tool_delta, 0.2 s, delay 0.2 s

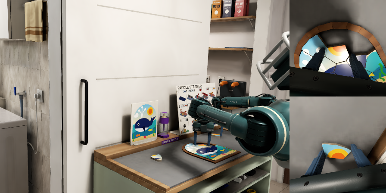R 466 493 1780, 0 100 1, -97 0 25, 64. L 335 488 1546, 0 100 0, 99 0 -11, 62. Base. Camera 520, 1 15 99, 100 -4 0

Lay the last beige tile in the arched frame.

R501500489500500501496 L498499491500500500504 B500500500
